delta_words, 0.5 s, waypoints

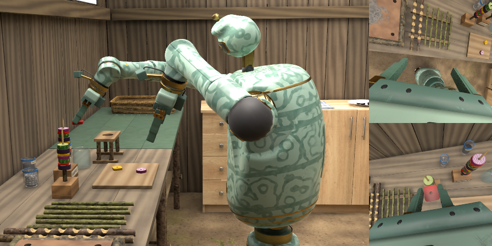R -383 312 1674, -57 82 -5, -7 1 100, 36. L -78 260 1256, -35 90 26, 16 -21 96, 110. Base. Camera 586, 0 19 98, 100 1 0

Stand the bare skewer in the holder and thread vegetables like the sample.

R left 11 up 6 near 13 tipaway 0 close 4 L right 0 tipaway 0 B500500500
